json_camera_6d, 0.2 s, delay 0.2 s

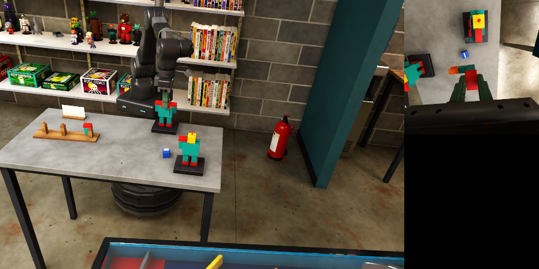R -148 -127 1214, -9 84 54, -7 53 -84, 21. Base. Camera 852, 8 -84 -54
{"arm": {"position": [-0.148, -0.127, 1.214], "rotation": [0.994, 0.109, -0.011, -0.068, 0.533, -0.843], "gripper": 0.021}, "base": [0.000, 0.000, 0.000]}

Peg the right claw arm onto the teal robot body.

{"arm": {"position": [-0.045, -0.087, 1.206], "rotation": [0.994, 0.108, -0.023, -0.077, 0.533, -0.843], "gripper": 0.000}, "base": [0.000, 0.000, 0.000]}
